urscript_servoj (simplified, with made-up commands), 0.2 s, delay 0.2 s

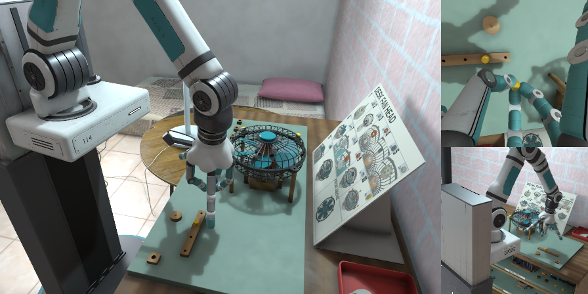R joints 3 21 121 9 45 -56, 470 3 112, -12 11 -99, 70 71 0, 7, tips 0 -10 144, 109 -35 133, 7 11 145, -7 10 145, -111 -36 131. Torso joints 674. Base. Camera 731 -505 567, -35 78 -52, 91 41 0
servoj([0.0600, 0.3665, 2.1182, 0.1525, 0.7907, -0.9692])
rq_move(243)
set_thumb([0.000, -0.010, 0.144])
set_index([0.109, -0.035, 0.133])
set_middle([0.007, 0.011, 0.145])
set_ring([-0.007, 0.010, 0.145])
set_little([-0.111, -0.036, 0.131])
set_torso([0.674])
set_base([0.000, 0.000, 0.0000])

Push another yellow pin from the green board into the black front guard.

servoj([-0.0344, 0.4617, 1.8446, 0.1797, 0.9565, -0.8260])
rq_move(202)
set_thumb([0.000, 0.025, 0.111])
set_index([0.112, -0.036, 0.130])
set_middle([-0.014, -0.020, 0.113])
set_ring([0.014, -0.020, 0.114])
set_base([0.000, 0.000, 0.0002])
